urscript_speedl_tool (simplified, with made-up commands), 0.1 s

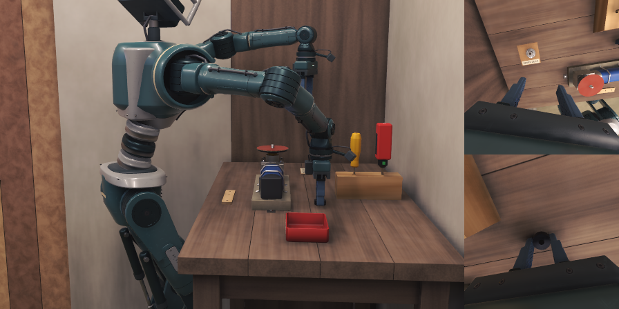R 254 433 1601, 0 100 0, -9 0 -100, 32. L 256 165 1987, 0 100 0, -45 0 -89, 62. Base. Camera 448, 0 18 98, 100 0 0

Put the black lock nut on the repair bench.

right: speedl(in_tool([-0.001, -0.004, 0.000, 0.00, 0.00, 0.00]), a=5)
right: rq_move(148)
left: speedl(in_tool([0.000, 0.000, 0.000, 0.00, 0.00, 0.00]), a=5)
left: rq_move(111)
set_base([0.000, 0.000, 0.00])
